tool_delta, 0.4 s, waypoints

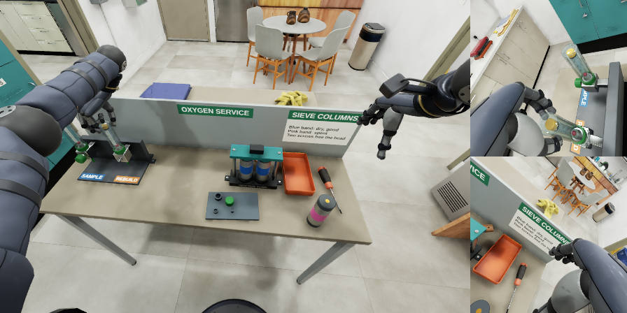R 325 313 350, 0 100 0, 8 0 100, 96, tips 15 -12 123, 21 106 124, 4 106 125, -13 107 122, -28 104 102. L -438 417 518, 0 100 0, 81 0 59, 32, tips 15 -23 125, 24 -69 125, 6 -69 126, -10 -40 66, -21 -39 59. Base. Camera 1515, 0 74 67, 100 0 0

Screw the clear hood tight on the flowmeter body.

R500500500 L500500500500500516482t502479494i499509497m499509496r500500497l501500497 B500500500
